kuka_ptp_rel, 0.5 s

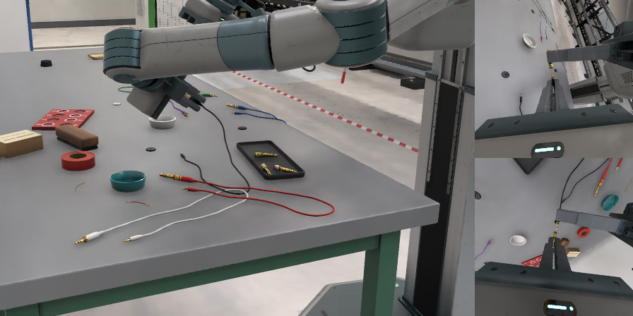R joints 101 -3 -105 94 -109 85 -33, 630 115 134, 50 -11 -86, 65 70 28, 5. L joints 74 37 -82 63 -40 96 -37, 598 170 104, -54 -70 -47, -59 -7 80, 7. Torso joints 711. Base. Camera 822 1342 387, -24 -92 -32, -97 25 1

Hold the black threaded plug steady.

R: GRIP(0.0)
L: GRIP(0.4)
